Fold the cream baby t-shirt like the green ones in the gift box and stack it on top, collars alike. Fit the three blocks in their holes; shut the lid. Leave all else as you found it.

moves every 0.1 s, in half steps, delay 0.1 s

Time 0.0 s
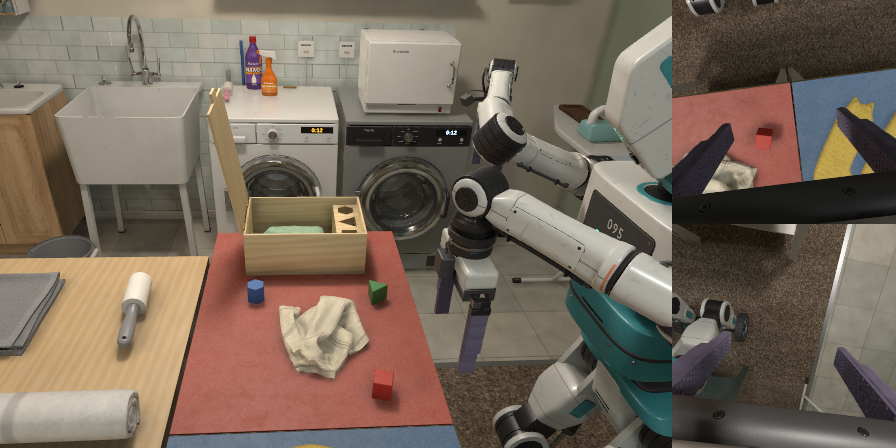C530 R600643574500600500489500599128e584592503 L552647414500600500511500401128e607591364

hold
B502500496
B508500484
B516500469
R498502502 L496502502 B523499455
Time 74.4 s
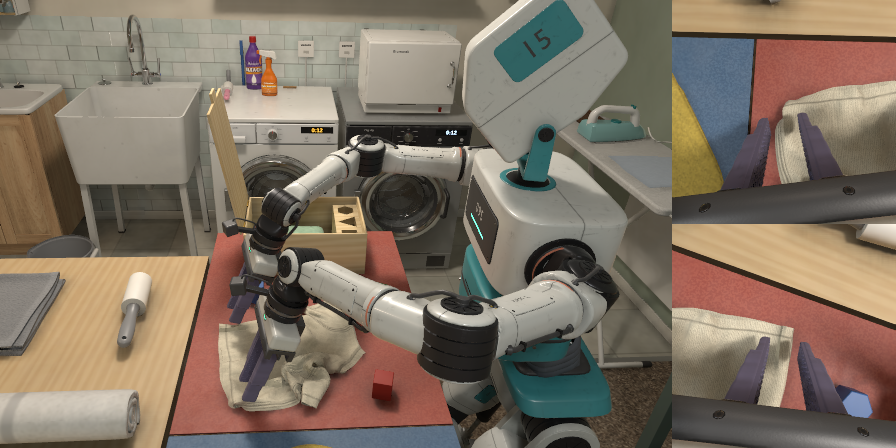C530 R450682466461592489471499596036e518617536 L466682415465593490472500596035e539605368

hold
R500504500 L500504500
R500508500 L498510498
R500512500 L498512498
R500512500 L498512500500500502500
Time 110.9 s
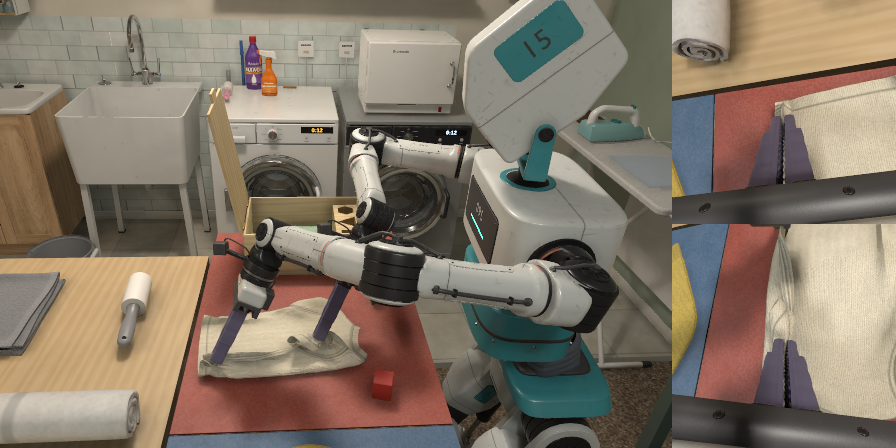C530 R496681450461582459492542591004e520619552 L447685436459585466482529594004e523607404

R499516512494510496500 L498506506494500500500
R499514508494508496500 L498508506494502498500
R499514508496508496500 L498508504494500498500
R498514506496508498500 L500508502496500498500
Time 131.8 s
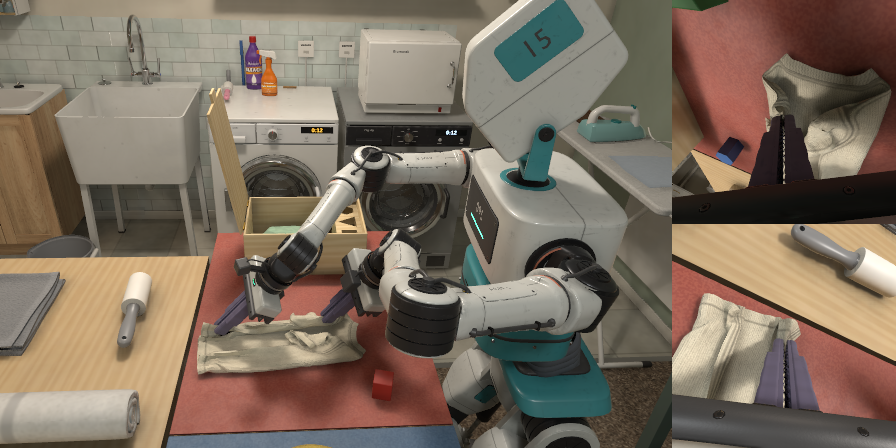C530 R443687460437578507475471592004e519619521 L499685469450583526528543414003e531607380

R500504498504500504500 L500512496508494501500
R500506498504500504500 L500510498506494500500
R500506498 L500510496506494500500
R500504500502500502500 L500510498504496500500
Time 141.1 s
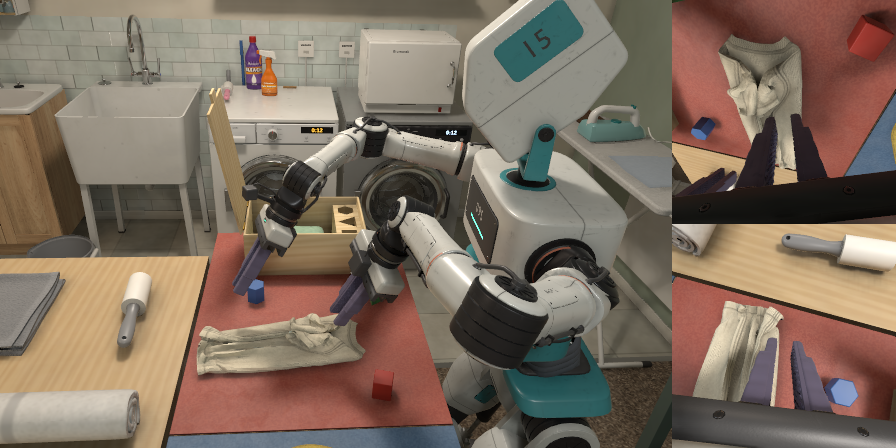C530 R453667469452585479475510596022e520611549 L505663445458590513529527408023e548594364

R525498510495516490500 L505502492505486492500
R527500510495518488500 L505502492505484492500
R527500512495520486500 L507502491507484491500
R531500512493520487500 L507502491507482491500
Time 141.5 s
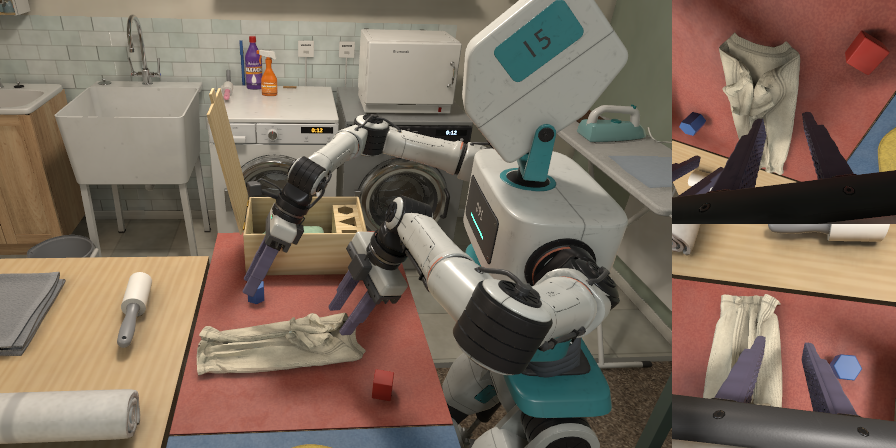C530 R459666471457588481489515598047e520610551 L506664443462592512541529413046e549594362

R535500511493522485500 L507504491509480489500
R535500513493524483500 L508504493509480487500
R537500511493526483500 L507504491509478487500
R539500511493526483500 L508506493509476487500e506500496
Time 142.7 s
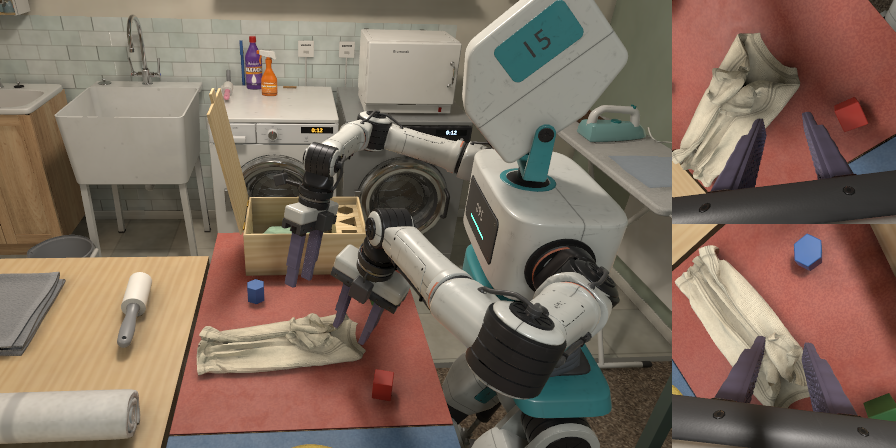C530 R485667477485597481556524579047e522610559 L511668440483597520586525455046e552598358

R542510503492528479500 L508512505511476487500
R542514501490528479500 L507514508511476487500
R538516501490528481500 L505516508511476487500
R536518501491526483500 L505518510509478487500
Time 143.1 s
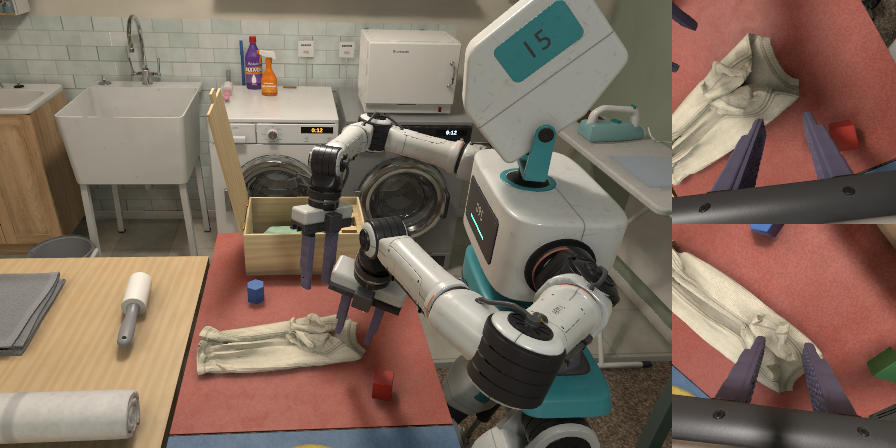C530 R494669478495597477576519563047e523613562 L513671441488596525595518474046e553601357

R536520499493526483500 L505518512509478487500
R534522499493526483500 L505518512509478487500
R532524499493522485500 L505518512509480489500
R528522500493520487500 L505518512509482489500
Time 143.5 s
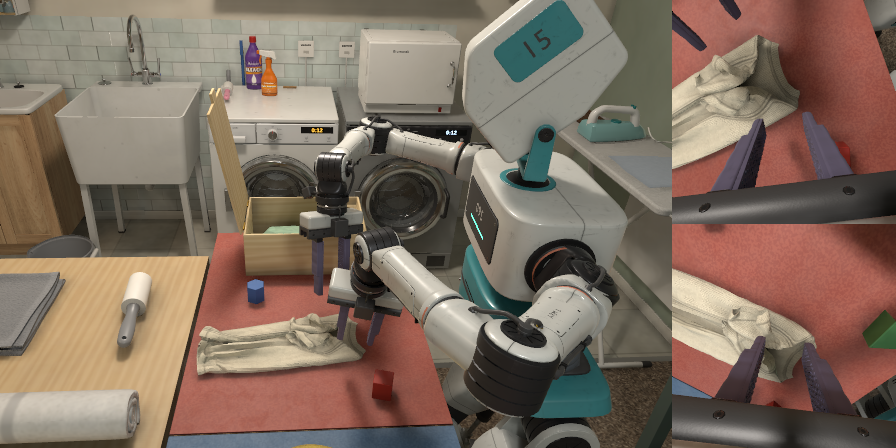C530 R502674478502596471588511545047e525616567 L514675444493595530599510492046e552604356

R526520498493520487500 L503516512507484491500e498504500
R524520498495518486500 L503516510505484492500e498500500
R522518498495516488500 L503514512505486492500
R520516498495514490500 L501512510506488494500
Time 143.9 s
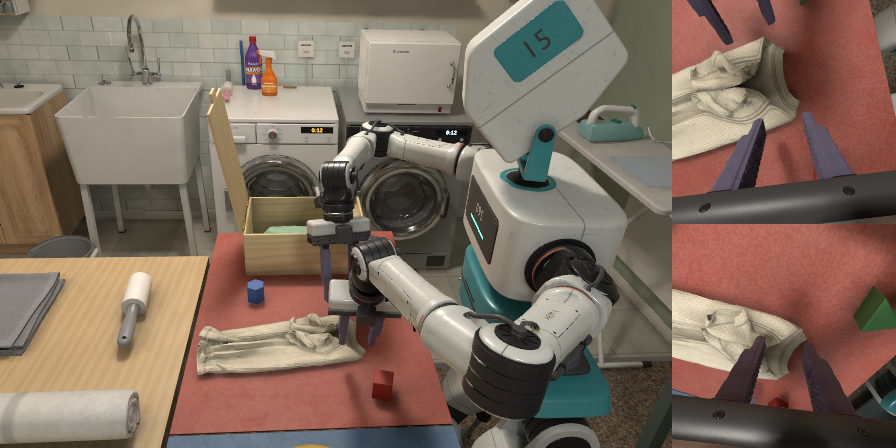C530 R507678477507594466595504532047e526620571 L515678446495594534600503505046e551605356

R516512499495512492500 L501510508506490496500
R510506499498508496500 L502506504
R502502500
L500500500500500500500
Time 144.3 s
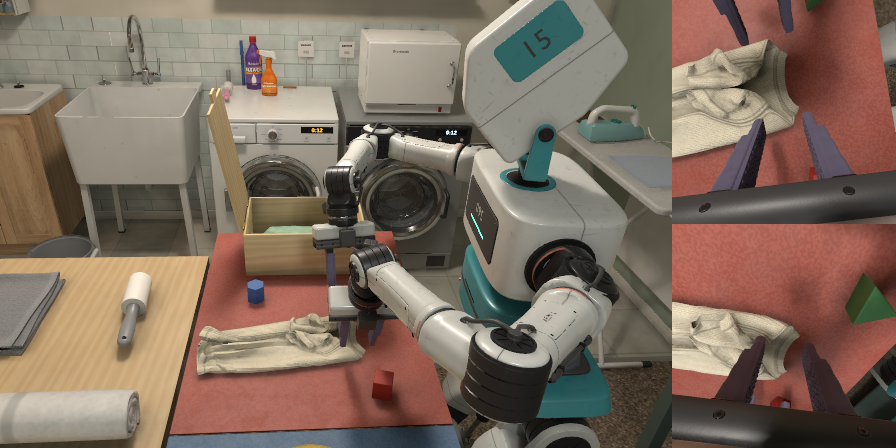C530 R510680477509593463597501524047e527623573 L515680448496593537599500511046e551606356

hold
hold
R500500500500496500500 L498504502
R498502498500494500500 L498508506500502500500
R498502498500494500500 L500508506500504500500
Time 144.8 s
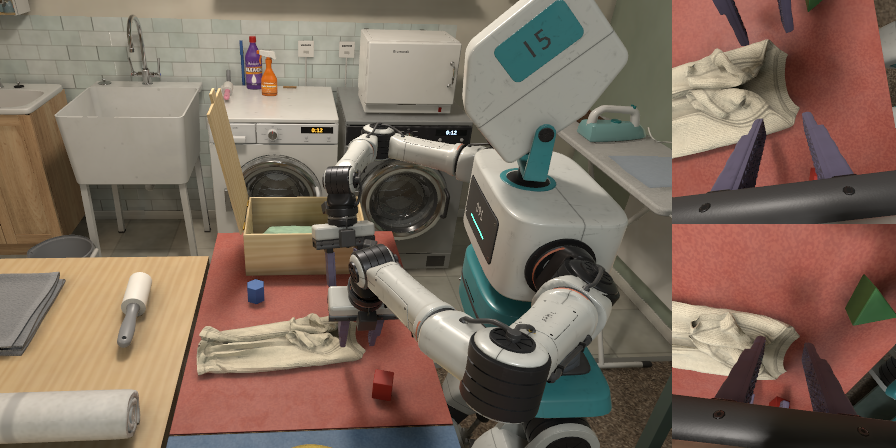C530 R510680477509593464597501526047e527623573 L515681448496593537599500511046e551606356

R498502498500494500500 L500508504
R500504498500494500500 L500508504498504500500
R500506498502494500500 L500510504
R500506498502494500500 L500510504500504500500
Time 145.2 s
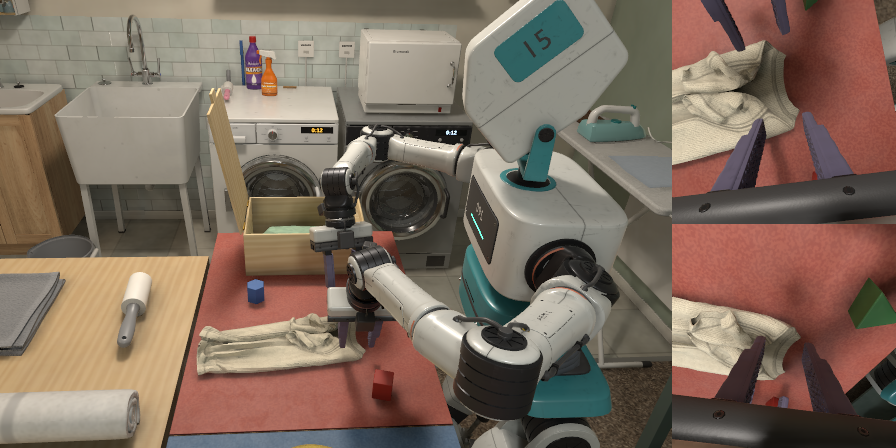C530 R510681477511593464595500530047e527623572 L515683449497593536600500508046e549607358

R500506498500494500500 L500508504
R498506500500494500500 L500508504500502500500
R498506500500494500500 L500510504498502498500
R500508498500494500500 L500510502500502498500
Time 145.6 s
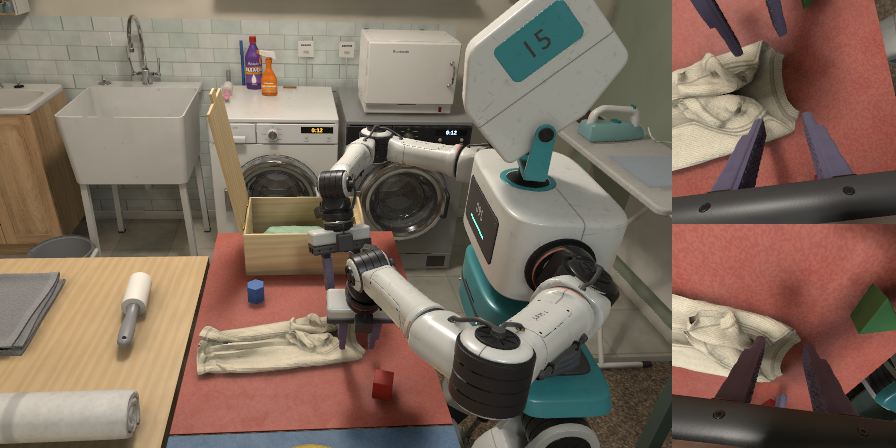C530 R509682477513593465594500535047e526624571 L515685450498593536600500506046e548608359

R500510498502494500500 L500508500500502500500
R500510498502494500500 L500508500
R502508498500494500500 L500508502
R502508500500494500500 L498510502
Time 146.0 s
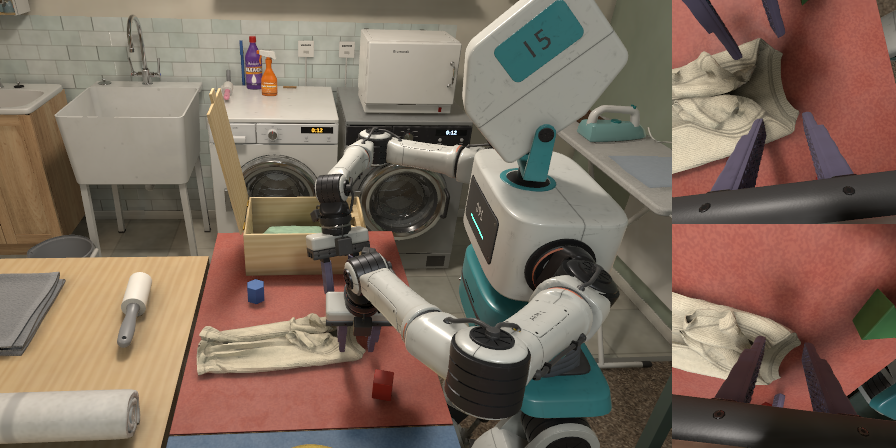C530 R509684476514593467592500539047e525625569 L515687450499593536600499505046e547608359

R500510500500496500500 L498510502
R500512498500498500500 L500508500
R500510498 L500508500
R500510500 L500508500
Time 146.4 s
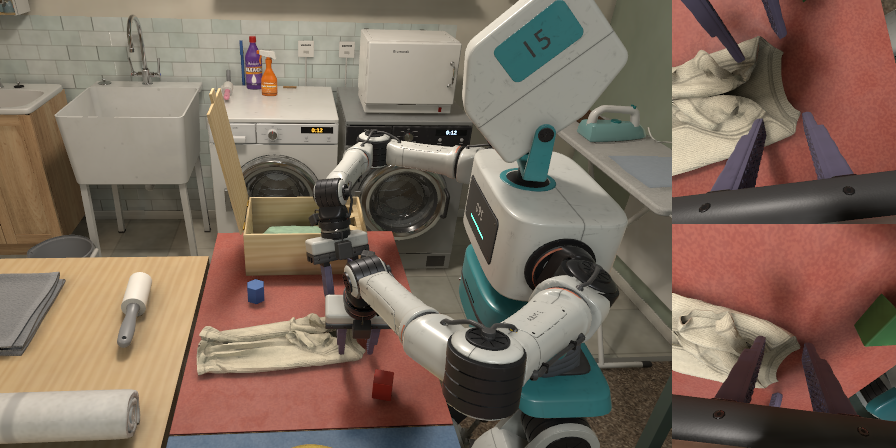C530 R510687476515593467591500542047e525626569 L515689451499593536600500505046e546609360

R500512500 L500506502
R500512500 L500506500
R500510500 L500506500
R500510498 L500506500
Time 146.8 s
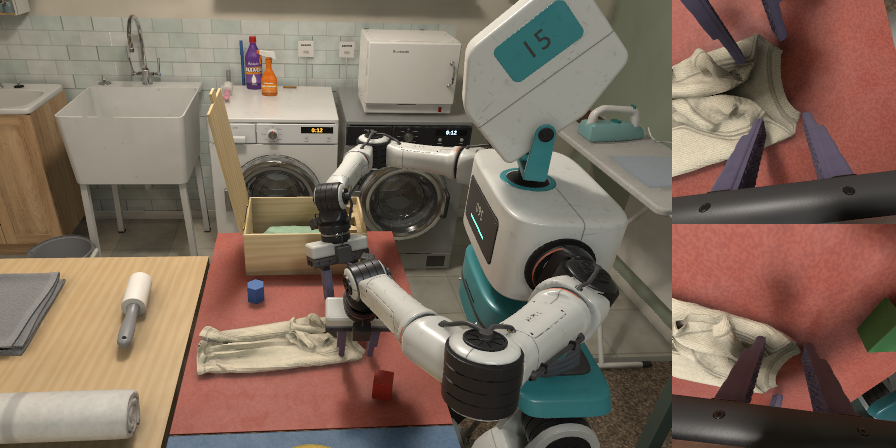C530 R510689476515593467591500541047e525627569 L515690451499593536600499505046e546610360

R500512498 L500506500
R500510500 L500506500
R500506500
hold
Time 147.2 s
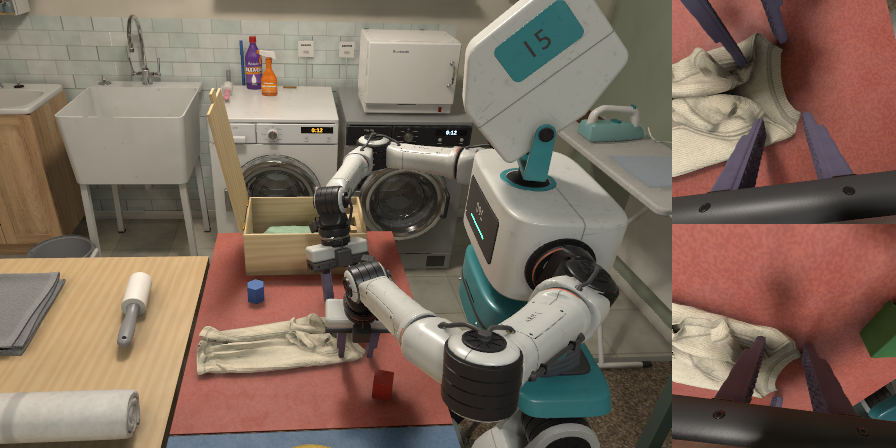C530 R510691476515593467591500541047e525628568 L515691451499593536600500505046e546610360

hold
hold
L500504500
R500502500
hold
L502506500
R498502500
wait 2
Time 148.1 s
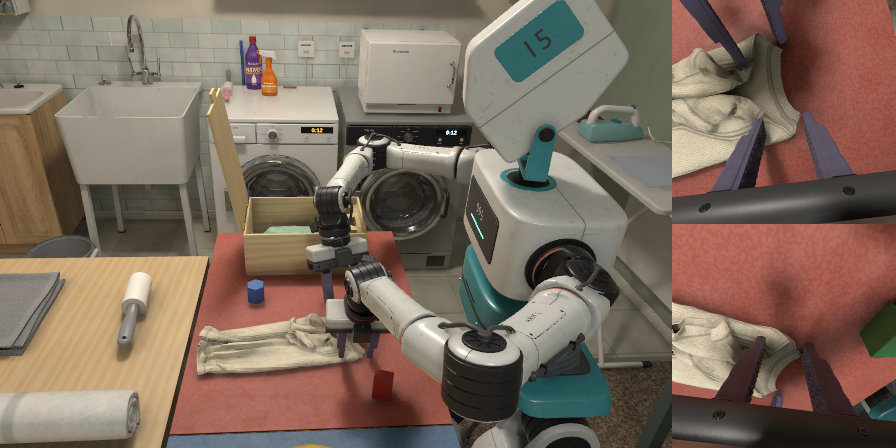C530 R510691476515593467591500541046e525628568 L515691451498593536600500505046e546610360

hold
R500502500500500500460 L500504500500500498460
R500502500500500500460 L500504500500500498460
R500502500500500500460 L502504500500500498460
R500502502502500500463
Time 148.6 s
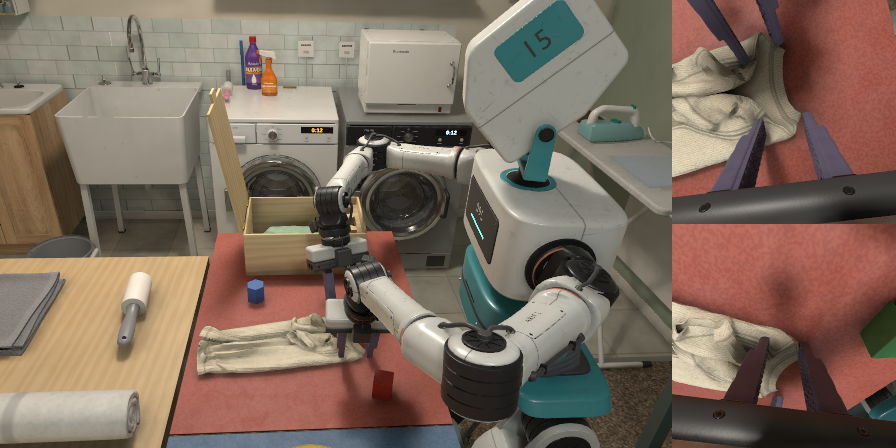C530 R509691475515593467591500541026e525628569 L515691451498593536600500505046e545610360

hold
R500502500 L502504500500500498490
R500504500 L502506500500500498495
hold
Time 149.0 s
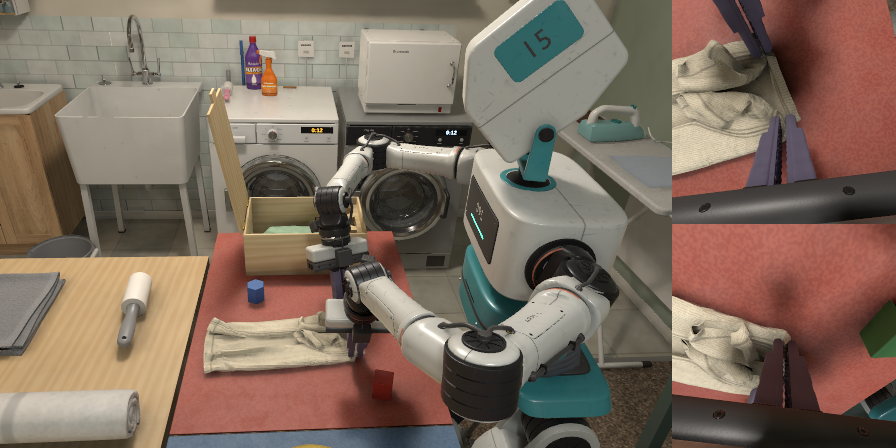C530 R510691476515593467591500541004e525628568 L515691451498593536600500505010e546610360

L500504498500500500490
R500504500500500498500 L500506498500500500490
L500506498498500498490
L500506498498500498500
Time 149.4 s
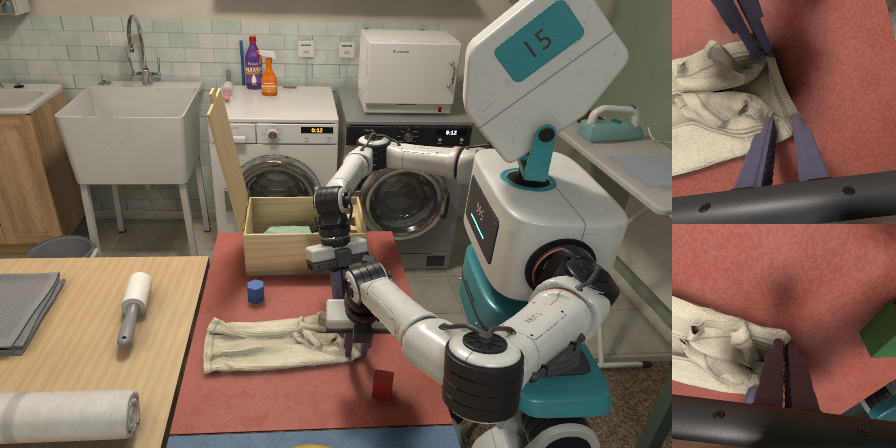C530 R510691476515593467591500541004e525628568 L515691451498593536600500504020e546611360

R500502500
L500504498
R500504500 L500504498500500498491
L502506500500500498494
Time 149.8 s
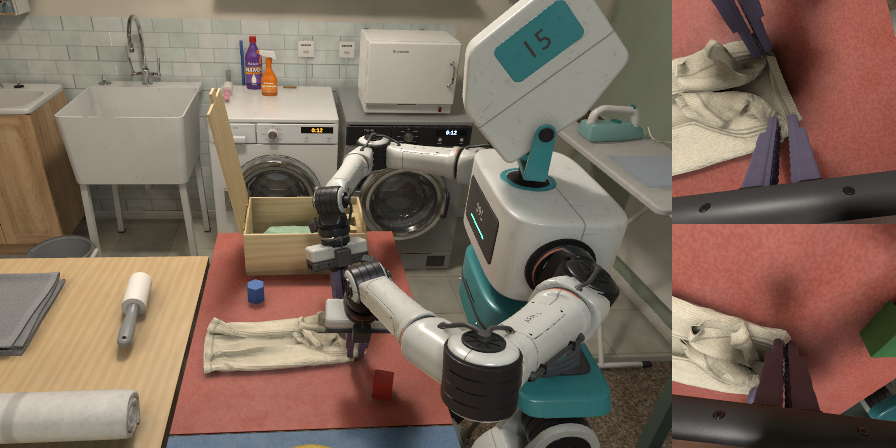C530 R510691476515593467591500541004e525628568 L515691451498593536600500504009e545611360

R500502500 L502506500
hold
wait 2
L502506500500500500490
hold
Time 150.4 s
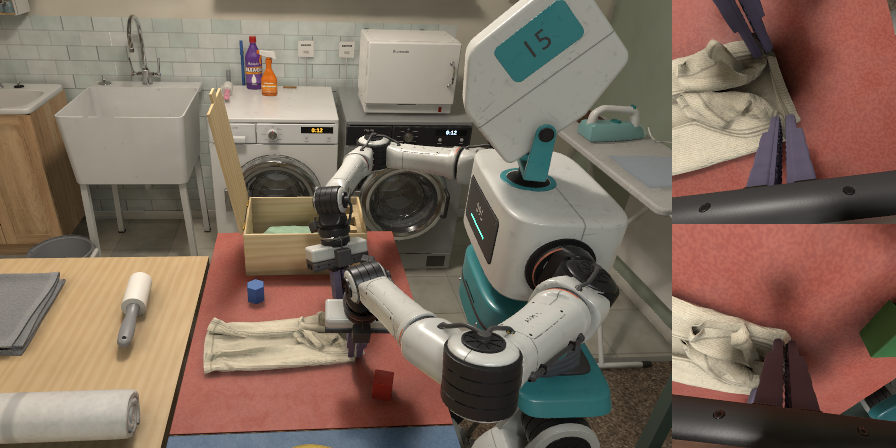C530 R510691476515593467591500541004e525628568 L515691451498593536600500504005e545611360

R500504500
hold
R500502500
hold
hold
L502504498
hold
L502506500
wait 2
R502498500 L504500500
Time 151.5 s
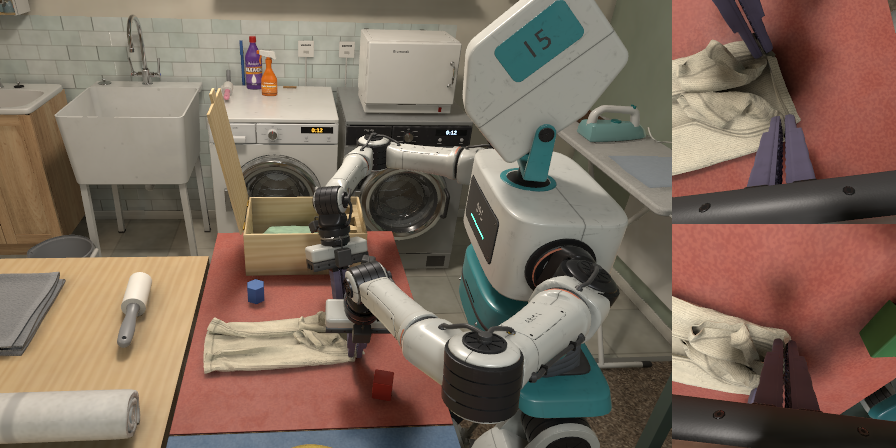C530 R510691476515593467591500541004e525628568 L515691451498593536600501505005e546611360

R504492502 L506494500
R506486502500502502500 L508486499498500498500
R506482502 L506482502
R506480502500502500500 L506480502
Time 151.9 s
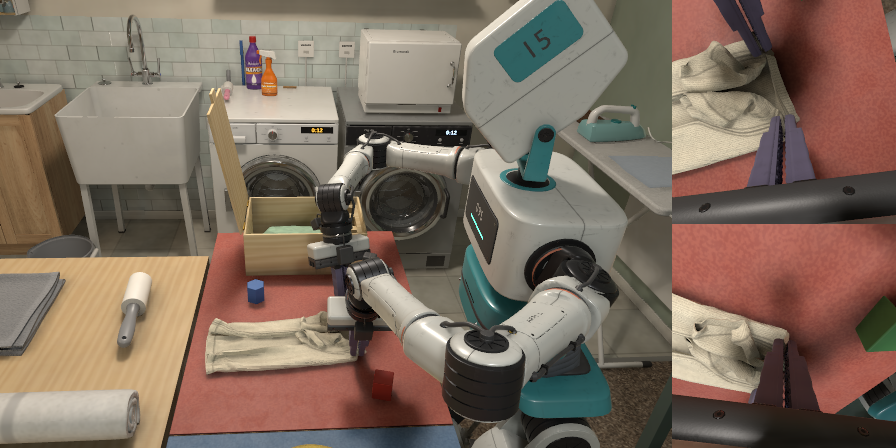C530 R511689476514593467591500541004e525628569 L516689451499593536600500505005e546610360

R506478502 L506478502500498498500
R506478500500504500500 L506476500
R506476500 L504476500
R504474500500502500500 L502474500
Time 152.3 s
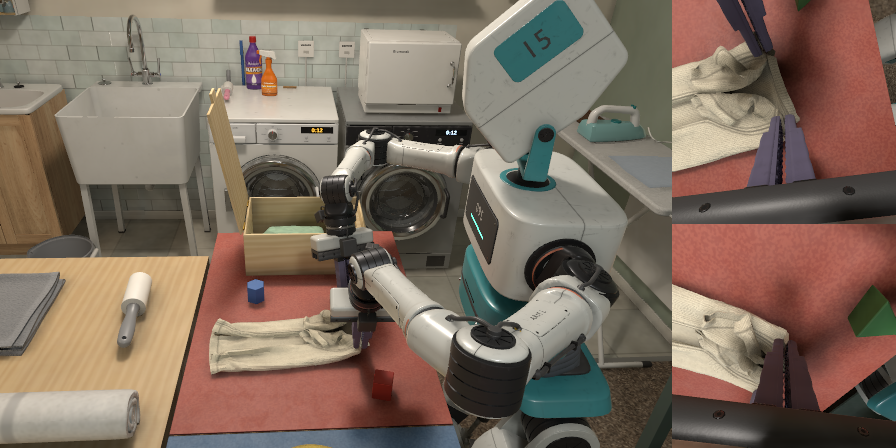C530 R512684476514593467592500539004e526625570 L517684451499593535600499506005e547608359

R500472500500504500500 L500472502
R500468500500504500500 L500470500500498500500
R500466500500504500500 L498466500
R498466500500504500500 L498464500500498500500
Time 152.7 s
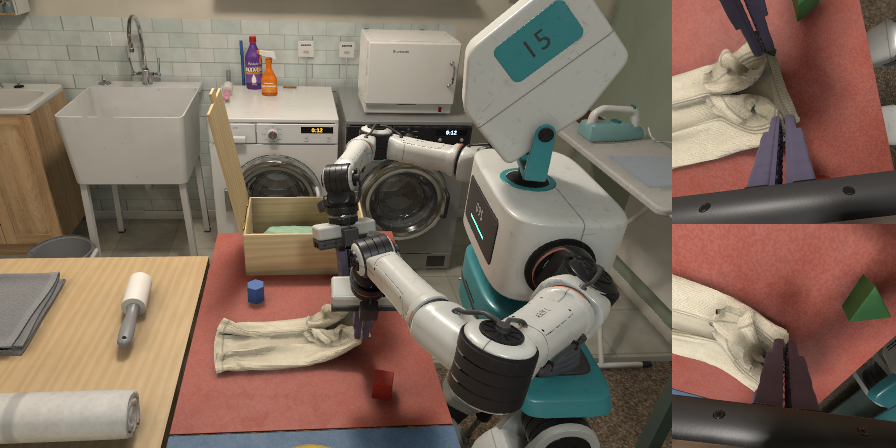C530 R512677476513593466593500536004e526622570 L517678451498593536600499507005e548606359

R496464500500504500500 L496464500
R496464500500504500500 L494464498500496500500e506480502
R496466498500506500500 L496466498
R496468498500506500500 L494468500500498500500
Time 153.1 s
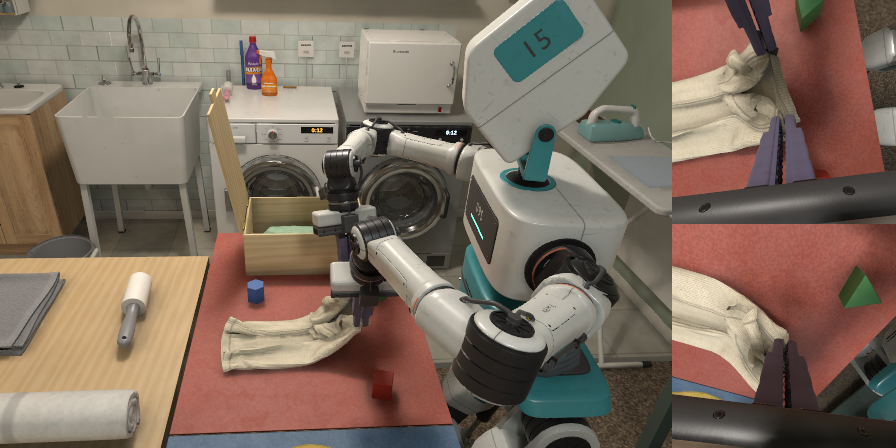C530 R511669476512593466594500533004e526619570 L516669451498593535600499509005e549602359

R494470498500504500500 L492470499500498500500
R488474497500504500500 L488472499
R482476497500506500500 L482476497500498500500
R474478496500506500500 L476480496498496500500
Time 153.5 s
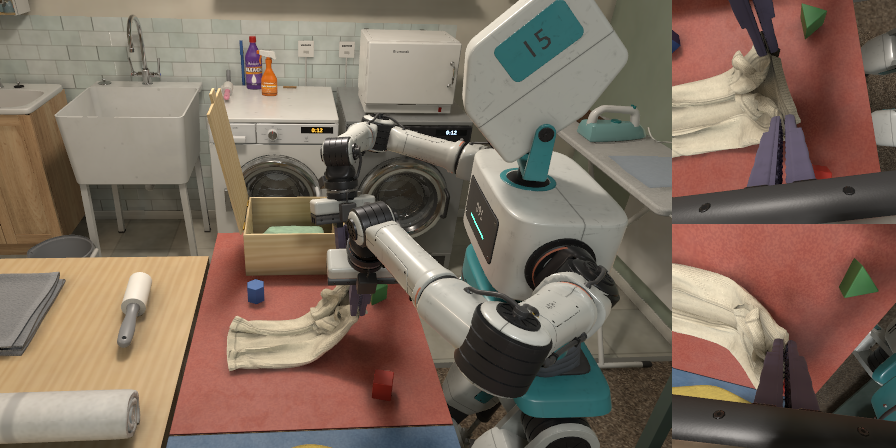C530 R509663475510593465596500530004e526615569 L514663451497593536599499510005e550600359

R467478495500504500500 L467480495500496500500
R465482495500504502500 L465484493500498500500
R465488495500506502500 L465490493500498500500
R467494495 L467494495
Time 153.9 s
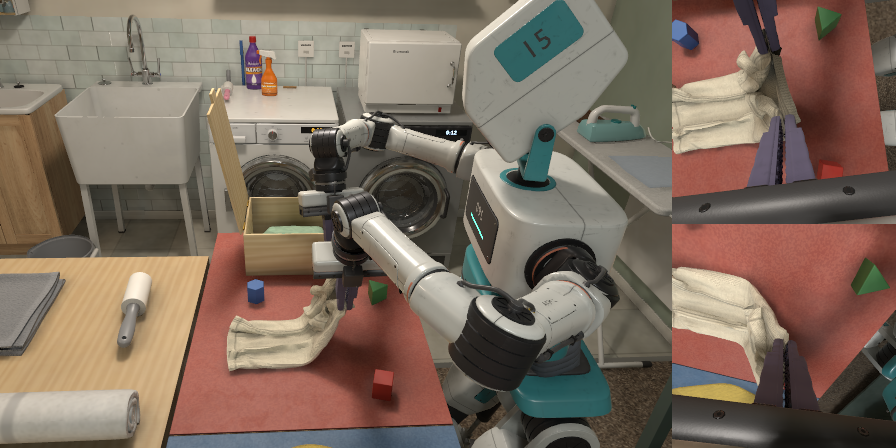C530 R502659474509593465597501526004e524613566 L507659449497594535599499512005e548599361

R469500494500504500500 L470498496500498500500
R469502494500504500500 L472500496
R471502494500504500500 L471502494500498502500e495494508
R474500496500504502500 L471500494e495494508
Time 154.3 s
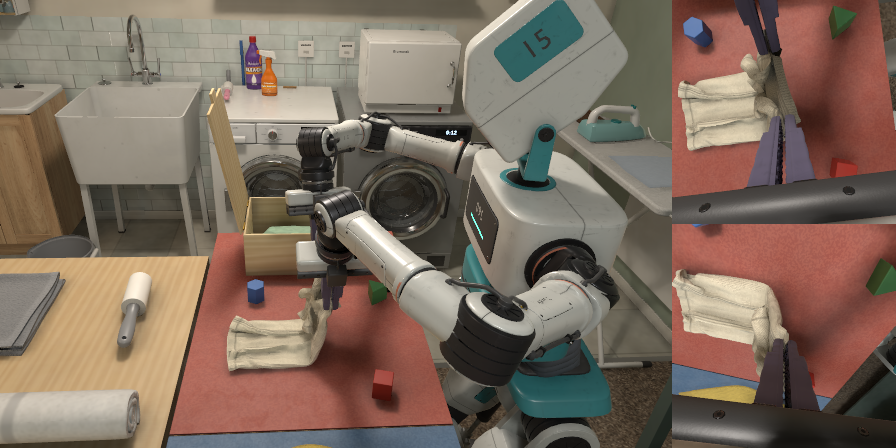C530 R496658473508593465597500523004e523613562 L500659449496593535599499514005e546599363

R474500496500504502500 L474500496500498500500
R476500496 L476500496
R478500496500502500500 L478500496500498500500
R478500498500504500500 L480500498
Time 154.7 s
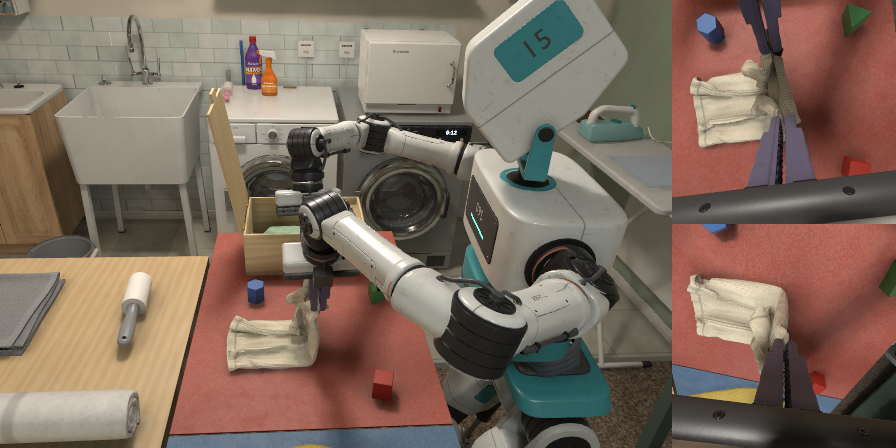C530 R490658472507593465598501521004e522613559 L495659447496593535599499515005e544599365

R480500498 L482500497498498502500
R482500497 L482500495
R486500497 L484500495500498500500
R492500499
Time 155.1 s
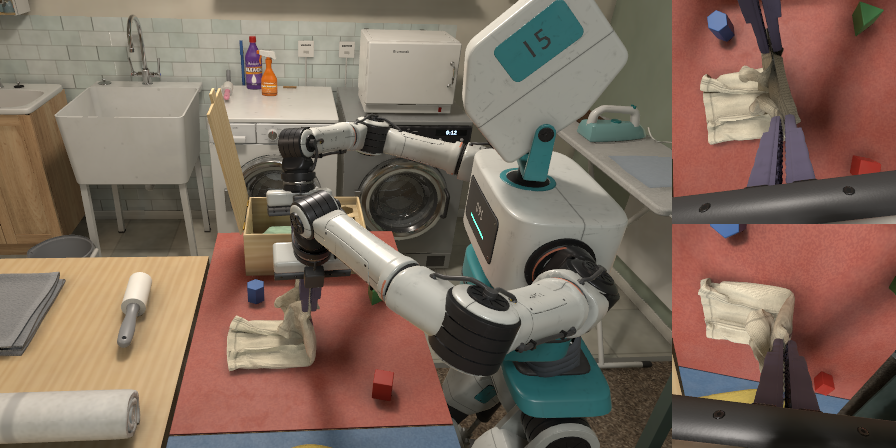C530 R486658471507593465598500520004e521613557 L491659447495594535599499516005e543599366

R498500498500502500500
R500498500
L500500500
R500500500
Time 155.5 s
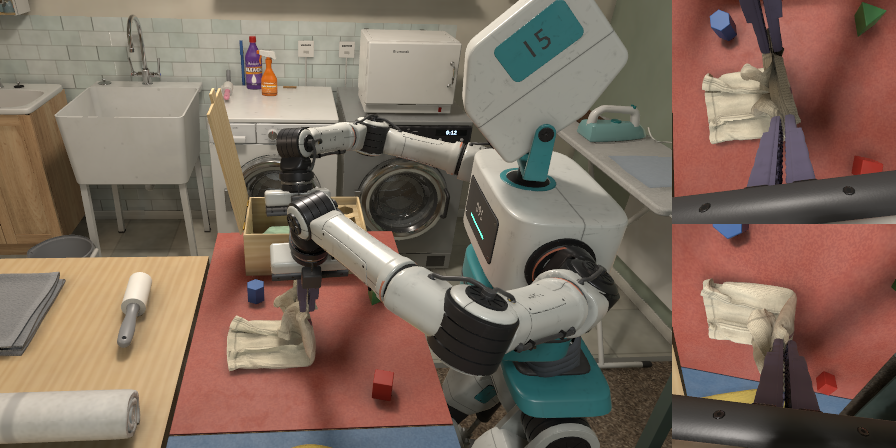C530 R485658471507593465598500519004e521613556 L490659447495594535599499517005e543600366

hold
hold
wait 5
R492500499 L492500499
R484500497500502502500 L484500497
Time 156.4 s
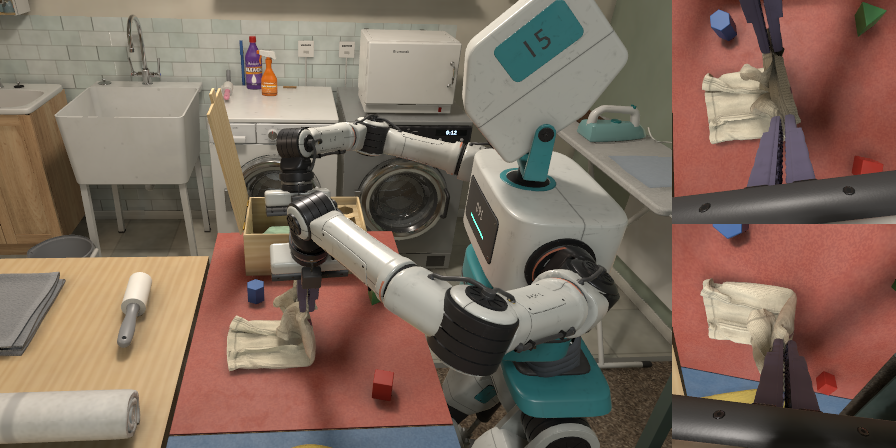C530 R485658471507593464598500519004e521613556 L490659447495594535599499517005e543600366

R480502496 L480502496500500502500
R478502496500502502500 L478502496500498504500
R474504496500502504500 L474502496498498504500
R472506496500504504500 L474506496
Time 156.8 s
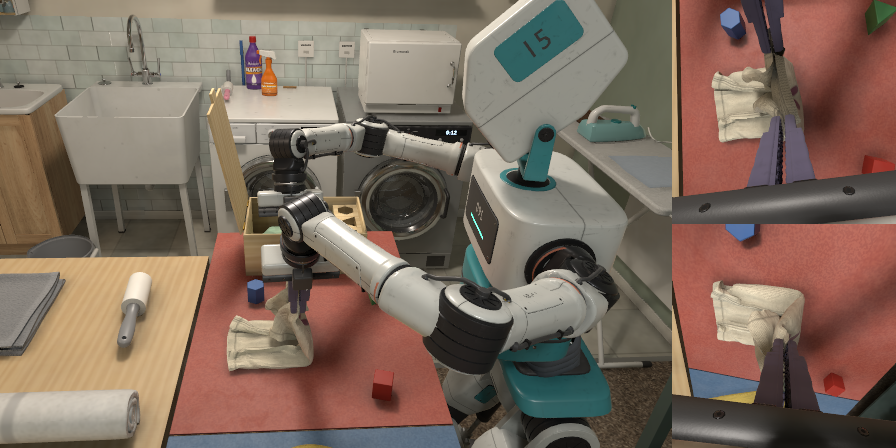C530 R481659470505593465598501518004e521613554 L485659446493593535598501517005e542600367

R471508494 L471508494500498504500
R469510494500504504500 L469508494
R469510494 L469508492500498504500
R467510495498504504500 L467510495498498504500
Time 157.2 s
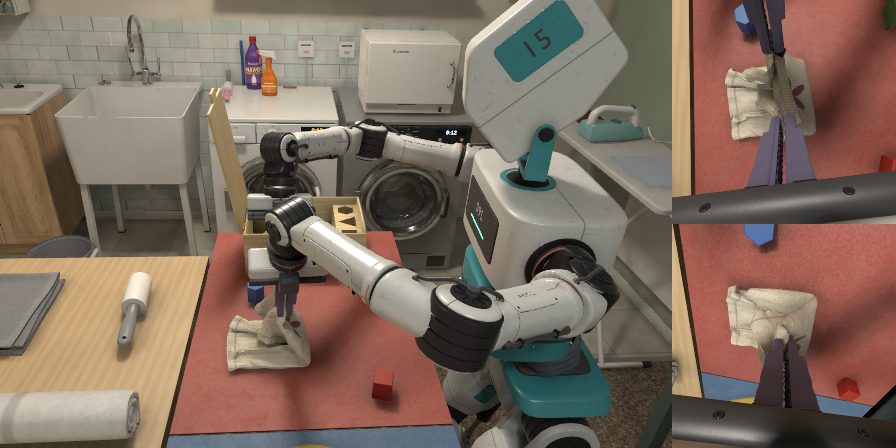C530 R474660469502594465599504516004e520613550 L479661444491593535598503518005e540601369

R467514495498504504500 L467512495498498506500
R467516495498504506500 L469514494498498506500
R469518494500504506500 L469518494498496506500
R469524494500506506500 L469524494
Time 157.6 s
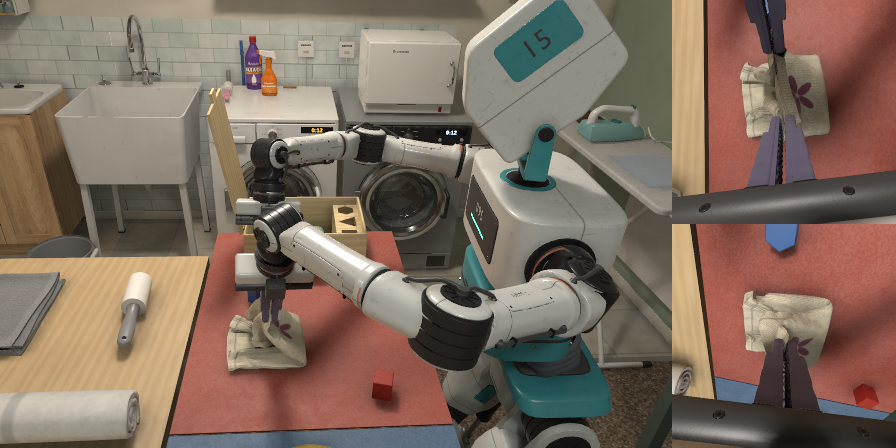C530 R467664468498593464599507513004e519614546 L472664443487593534598507520005e538603371

R469528494498506506500 L469528494500498506500
R471530494498504506500 L472530496498498506500e494506506
R474528496500504506500 L474530496498496506500
R476530496500506506500 L476528496498496506500
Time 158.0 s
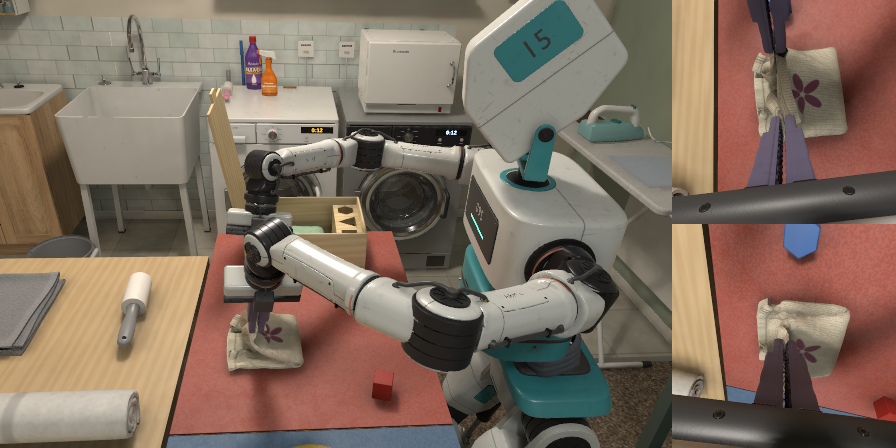C530 R461670466493593464599511510004e518617543 L465670442483593533597510521005e536605373

R478530496 L480530496
R480528496498504504500 L480530496500498504500
R482528497498504504500 L482530497500498504500
R484528499500504504500 L486528497498498504500
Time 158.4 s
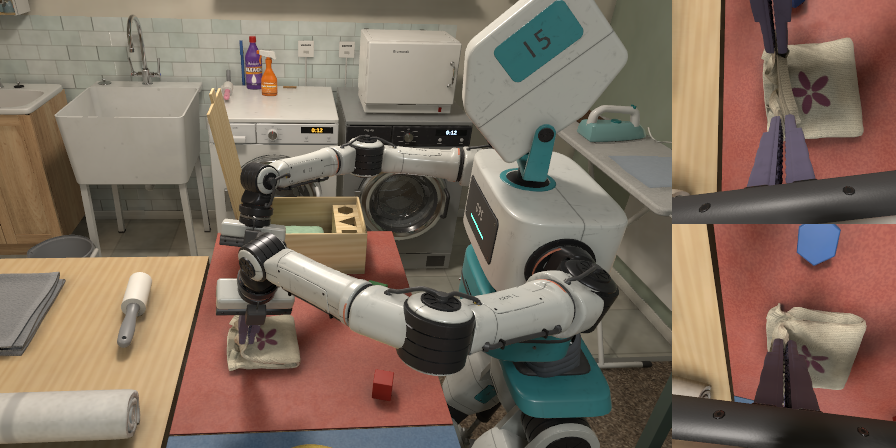C530 R456676465489592463599514506004e518620541 L461677441479592532596513523005e534608374

R488526499500504504500 L488524497498498504500
R490526499500502504500 L490524499
R492524499 L492524499500500502500
R494522498500502502500 L494522498498500502500
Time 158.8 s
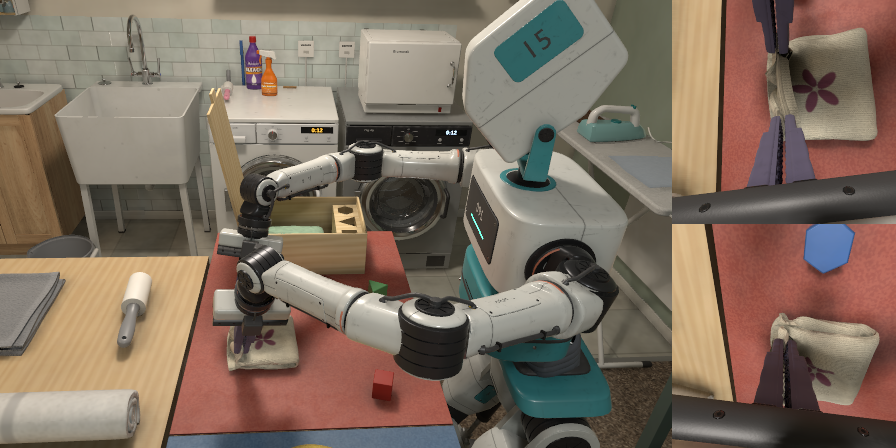C530 R453682465487592464599516505004e518623540 L458682441477592531596516524005e533611375

R496518500 L496520498498500502500
R496516500500500502500 L498516500
hold
hold
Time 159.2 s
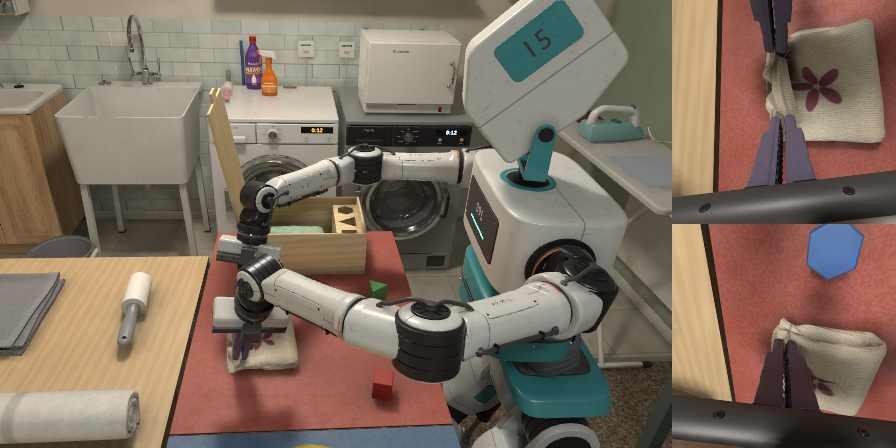C530 R452686465485592464598517504004e518625540 L457686441476592531596517524005e533613375

hold
hold
R500502500
hold
hold
R500502500500500500516 L500502500500500500515
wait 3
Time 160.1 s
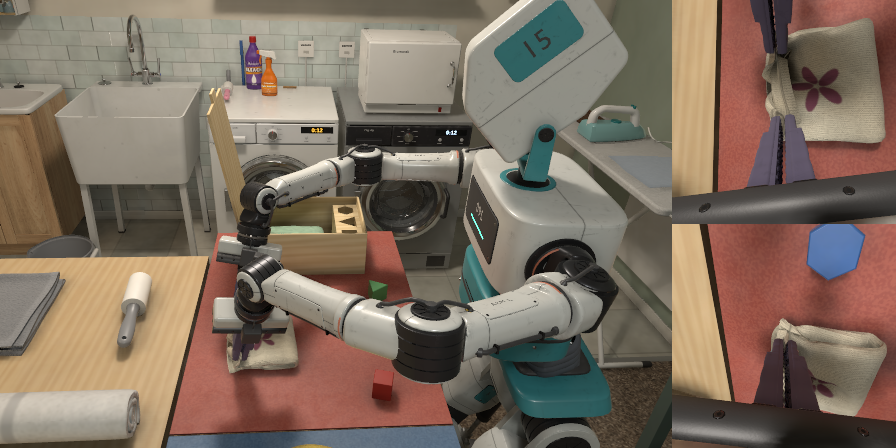C530 R452686465485592464598517504012e518625540 L457686441476592531596517524005e533613375

hold
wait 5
L498500500
R494500500500500502500 L494500498500500502500
R488500499500500504500 L490500497500500504500
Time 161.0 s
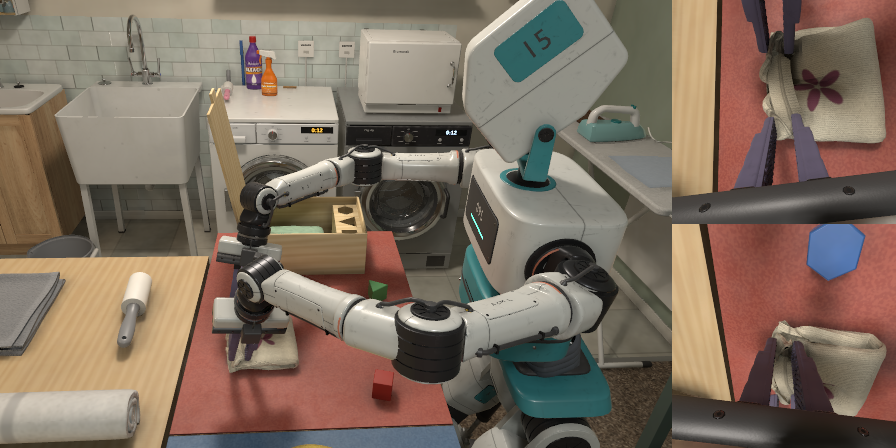C530 R452686465485592464598517504020e518625540 L457686441476592531596517524020e533613375

R486500497498500506500 L486500497498500506500
R484502497498500506500 L484500497498500506500
R482502499500500506500 L484502497498498506500
R480502498500500506500 L482502495499498508500
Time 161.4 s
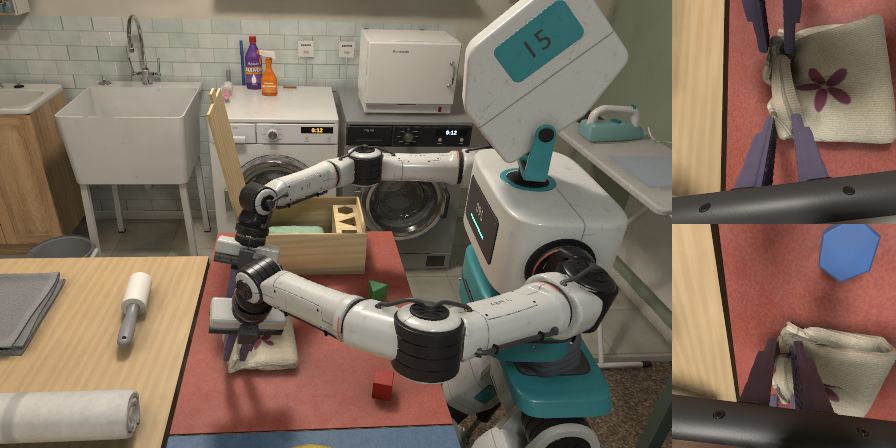C530 R449686465482591463598521504020e518626539 L454686440473591530595521524020e532613375

R480502496499500508500 L480502496499500508500
R478504496499502510500 L478502496499500508500
R478504498501502510500 L476504498499500510500
R476502496501500510500 L478504496497500510500
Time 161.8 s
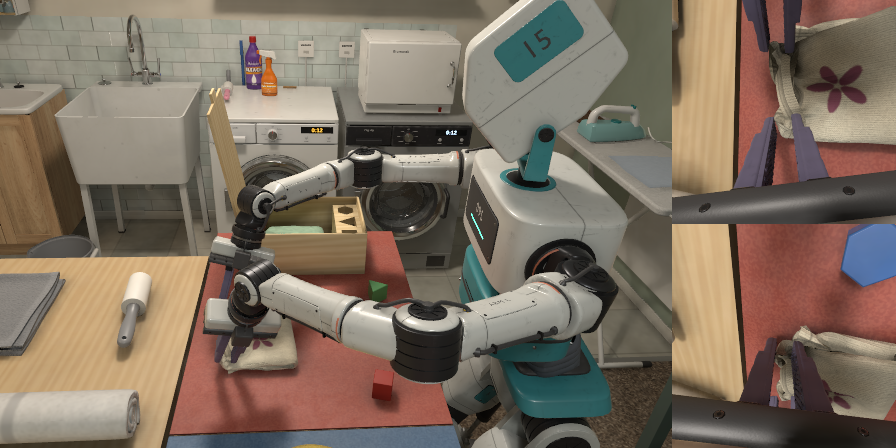C530 R445687464476590463596527504020e518626538 L450686439467590529593526524020e532614376

R475498494499500510500 L476500496497500510500
R475494494499500510500 L474496496497500508500
R478488498499500510500 L476488496499500508500
R482480497499500508500 L480480496499500510500e500486502
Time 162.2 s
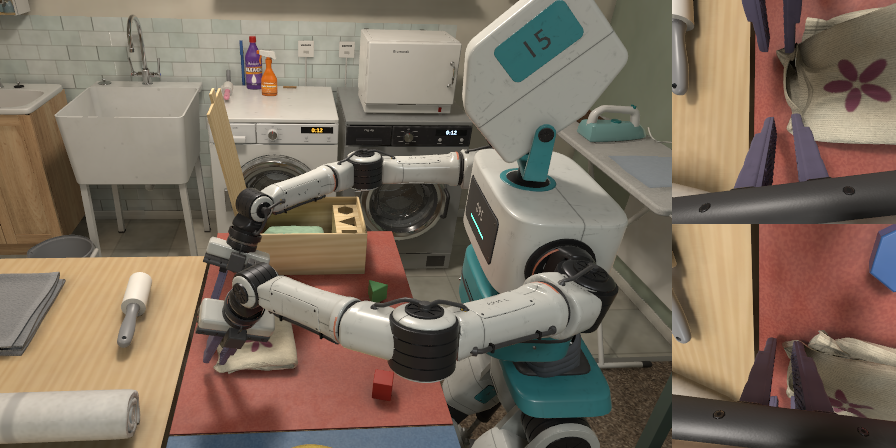C530 R440686463470588463594534504020e518627536 L445686438461588527591534523020e531614377

R490476499500500504500 L490476497
R496476500 L498476498
R498478504 L500476496
R500478504 L502478496
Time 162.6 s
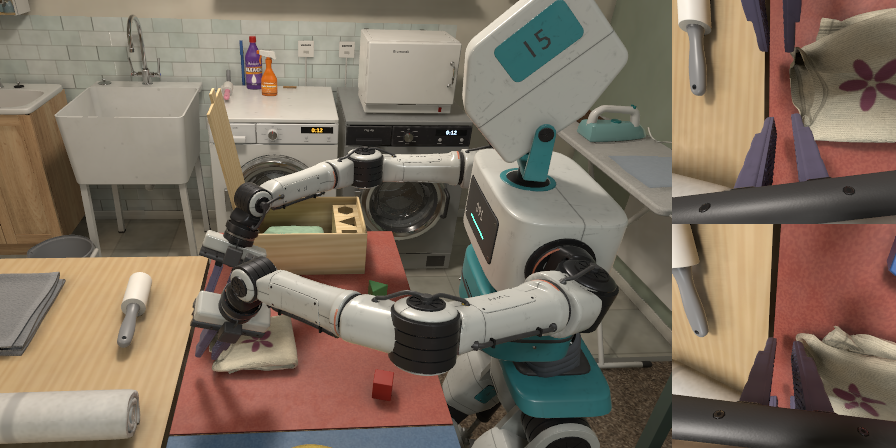C530 R437682463467587463593537504020e518624535 L442682438457586526590538523020e532611377

R502476504 L504478496
R502476506 L504476496
R502478506 L504476496
R502478506 L506478494
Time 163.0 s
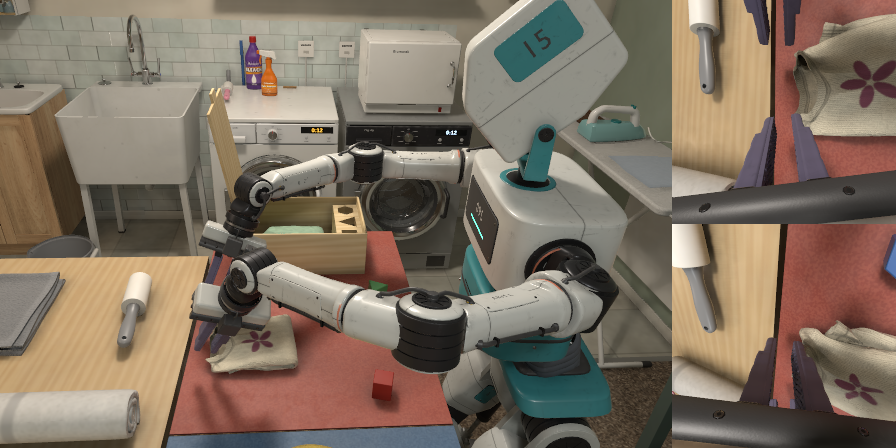C530 R437676464467587463593537504020e518622537 L442677437457586526590538523020e533609376

R502478506 L506478494
R503478508 L506478496
R505480508 L506480496
R505482508 L506482496
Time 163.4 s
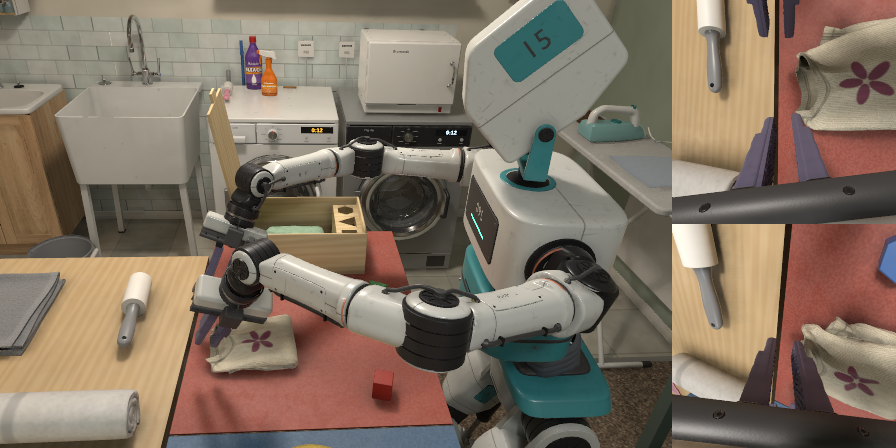C530 R438672465467587463593537504020e518619538 L444672435457586526590538523020e534607375

R504484506 L506484498
R502486506 L506486498
R502492504 L504492498
hold
